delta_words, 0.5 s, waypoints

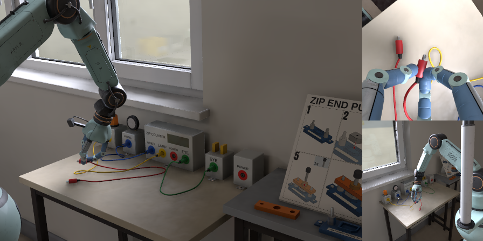R -333 589 1464, -42 90 8, 31 6 95, 6, tips 0 -16 146, 5 5 145, -5 7 142. Base. Camera 653, -1 30 95, 100 3 0

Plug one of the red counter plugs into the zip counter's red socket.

R right 107 up 6 near 4 tipnear 2 cw 58 tipleft 1 open 28t500532478i467479464m528480471 B500500500
